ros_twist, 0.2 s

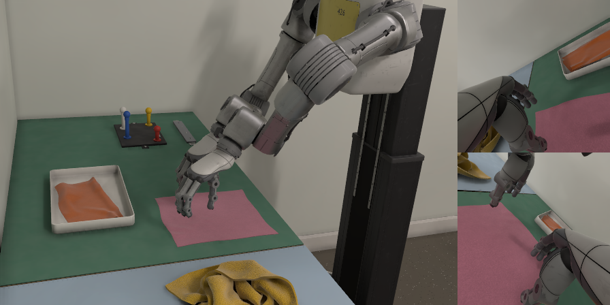R 514 49 842, 3 -2 -100, 96 28 2, 67, tips 12 9 134, 25 93 135, 6 93 135, -11 93 131. L 574 225 876, 11 6 -99, -91 -39 -12, 67, tips 12 -9 134, 25 -92 136, 7 -93 135, -11 -93 131. Base. Camera 880 1317 1477, -31 -88 -37, -95 31 5

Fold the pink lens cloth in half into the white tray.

right_twist: {linear: {x: 0.000, y: 0.000, z: 0.000}, angular: {x: 0.00, y: 0.00, z: 0.00}}
right_gripper: {position: 0.067}
right_thumb: {thumb_x: 0.000, thumb_y: 0.000, thumb_z: 0.000}
right_index: {index_x: 0.000, index_y: 0.000, index_z: 0.000}
right_middle: {middle_x: 0.000, middle_y: 0.000, middle_z: 0.000}
right_ring: {ring_x: 0.000, ring_y: 0.000, ring_z: 0.000}
left_twist: {linear: {x: -0.146, y: 0.026, z: -0.072}, angular: {x: -0.04, y: 0.21, z: 0.20}}
left_gripper: {position: 0.067}
left_thumb: {thumb_x: 0.000, thumb_y: 0.000, thumb_z: 0.000}
left_index: {index_x: 0.000, index_y: 0.000, index_z: 0.000}
left_middle: {middle_x: 0.000, middle_y: 0.000, middle_z: 0.000}
left_ring: {ring_x: 0.000, ring_y: 0.000, ring_z: 0.000}
cmd_vel: {linear: {x: 0.000, y: 0.000}, angular: {z: 0.00}}
